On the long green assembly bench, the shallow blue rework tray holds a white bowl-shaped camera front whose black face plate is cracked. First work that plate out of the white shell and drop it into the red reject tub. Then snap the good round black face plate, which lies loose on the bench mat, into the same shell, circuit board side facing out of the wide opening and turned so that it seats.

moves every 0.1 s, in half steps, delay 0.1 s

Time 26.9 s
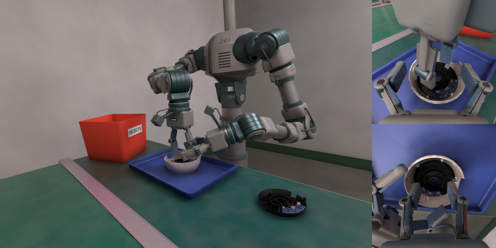C512 R493553394500600500420500560050e472495472 L496551393405530512513501599096e611549432

R497490503 L508492507504518498500
R500494504500498500500 L505494506503510501500
hold
L502498504500502500500
L499498503
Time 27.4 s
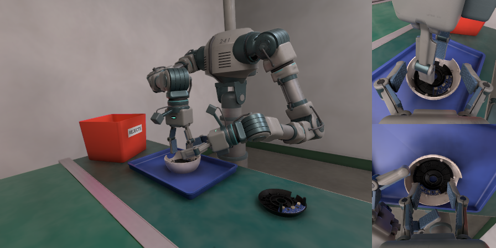C512 R493552394500600500419500558050e472495472 L497551393407530521522499598096e612548428

hold
R499500503 L499498503
R500506500 L495502504
R500514500499502498500 L492508506
R499522498500504500500 L492514506
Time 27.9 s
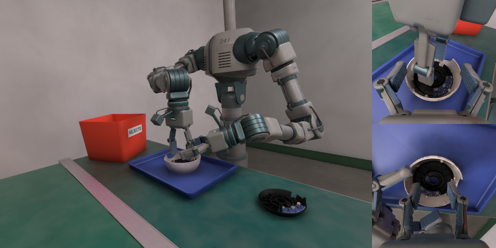C512 R493554394500600500419500559050e472496472 L496552394407530521522499598096e611548428

R499526498 L494516505
R502526499 L495516504
R501524502 L500516504
R501518502499498498500 L502518504
R498512501499492498500 L502520504
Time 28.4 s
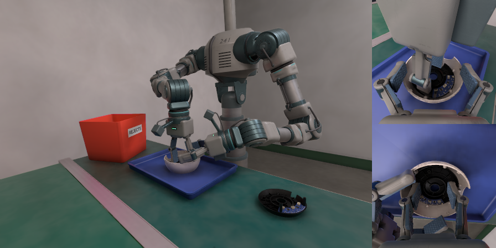C512 R493561393500600500419500559050e475498471 L495554394407529521522500598096e610549429

R498504501500486500500
R498500501498482501500
R498500501498480501500
R498500501500482500500
R499500503502484499500
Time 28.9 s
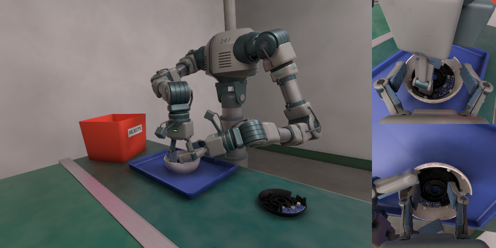C512 R493562393500600500411500546051e475498471 L495554394406529521522500598096e610549429

hold
R500500504500494500500
hold
hold
R500496504
R500490504
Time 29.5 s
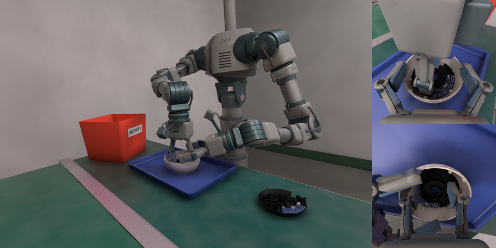C512 R493562393500600499409500542051e475498471 L495554394406529521522500598096e610549429

R499474503
R499456503
R499440503
R497432503
R495422509494498501500 L501514502
